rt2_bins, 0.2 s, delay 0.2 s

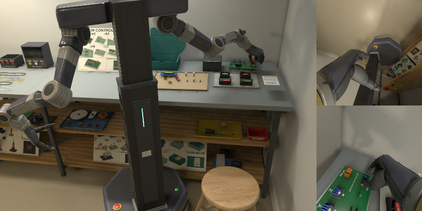R 200 -851 855, 15 -21 -97, -61 -79 8, 22, tips 15 20 124, 15 72 125, 7 43 74, -10 40 66, -22 40 59. L 25 425 749, 26 -89 -38, 48 -23 85, 96, tips 15 12 123, 21 -106 124, 4 -106 125, -13 -107 122, -28 -104 102. Base. Camera -1228 220 1545, 83 -24 -50, -30 -95 -6

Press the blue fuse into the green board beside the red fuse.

0 127 146 143 130 128 142 190 129 133 128 128 128 128 128 128 128 128 128 128 128 128 128 128 128 128 128 128 128 0 128 128 128 128 128 128 128 128 128 128 128 128 128 128 128 128 128 128
